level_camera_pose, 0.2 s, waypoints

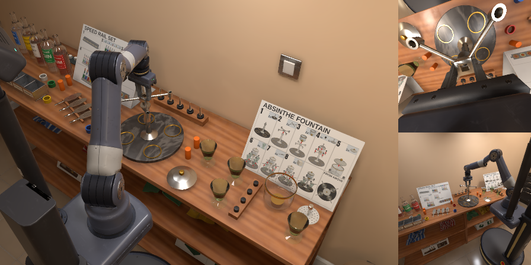R -229 1040 1259, 1 100 0, -84 1 54, 38. Base. Camera 1290, 0 71 71, 100 0 0
R443760565501600500416501554038 B500500500

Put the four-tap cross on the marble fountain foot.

R443761564501600500416501555001 B500499500
